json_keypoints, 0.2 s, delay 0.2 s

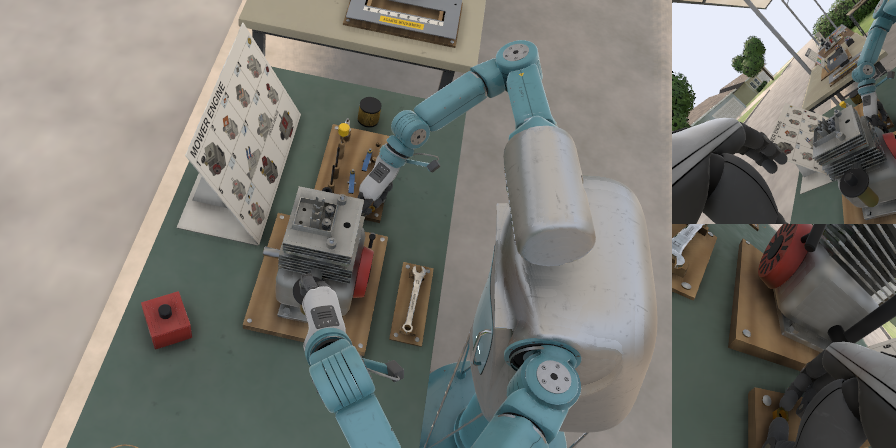R 410 -296 768, 3 3 -100, 59 80 4, 3, tips 17 32 106, 18 58 108, 6 43 74. L 479 211 1127, 13 -32 -94, -35 87 -34, 82, tips 15 2 125, 21 -96 126, 4 -96 125. Base. Camera 459 779 2169, 1 -59 -81, -99 -14 9
{"right": {"points": [406.3, -299.8, 887.8, 402.8, -305.6, 767.4, 416.6, -286.9, 768.4], "thumb": [17.3, 32.3, 106.2], "index": [18.4, 57.6, 108.0], "middle": [6.3, 43.4, 74.3]}, "left": {"points": [463.6, 249.3, 1240.0, 461.1, 255.8, 1109.7, 496.8, 166.5, 1144.8], "thumb": [15.0, 1.8, 124.6], "index": [20.7, -95.6, 125.7], "middle": [4.1, -95.7, 125.5]}, "base": [0.0, 0.0, 0.000]}

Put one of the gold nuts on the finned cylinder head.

{"right": {"points": [406.4, -300.0, 889.8, 403.5, -304.8, 769.5, 415.7, -288.3, 770.3], "thumb": [18.1, 36.3, 104.5], "index": [18.9, 53.0, 105.6], "middle": [6.3, 43.5, 69.2]}, "left": {"points": [463.8, 248.9, 1240.0, 461.3, 255.4, 1109.7, 497.1, 166.1, 1144.8], "thumb": [15.0, 2.2, 124.8], "index": [20.7, -95.8, 125.7], "middle": [4.1, -96.2, 125.5]}}
